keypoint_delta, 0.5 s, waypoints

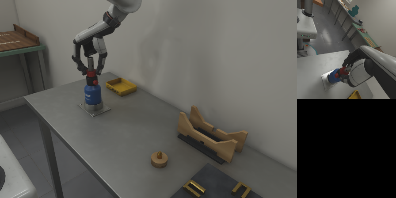R -204 350 823, 0 100 -1, -99 0 12, 31, tips 21 39 177, 34 90 179, 9 91 178, -14 61 79, -31 60 72. Base. Camera 525, 3 50 87, 100 -5 0

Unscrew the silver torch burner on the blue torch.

R499500500491499451511500548t501493499i500510500m500509500r500498505l501498503
